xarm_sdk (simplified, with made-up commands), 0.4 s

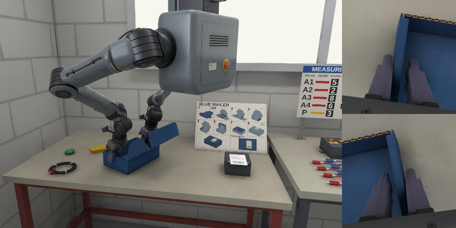R 442 -126 58, 42 3 -91, 6 -100 0, 23. L 418 112 58, 42 2 -91, 6 -100 0, 22. Base. Camera -551 823 599, 62 -74 -26, -77 -64 0
right.set_servo_cartesian([442.3, -125.7, 58.1, 180.0, -25.1, 3.6])
right.set_gripper_position(208)
left.set_servo_cartesian([418.0, 111.5, 57.9, 179.8, -24.6, 3.4])
left.set_gripper_position(201)
base.move(0.0, 0.0, 0.0)

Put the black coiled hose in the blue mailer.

right.set_servo_cartesian([443.1, -126.3, 104.0, 179.9, -25.1, 3.6])
left.set_servo_cartesian([442.9, 133.1, 124.6, 185.2, -19.7, -11.5])
left.set_gripper_position(310)
base.move(-0.1, 0.0, 0.0)
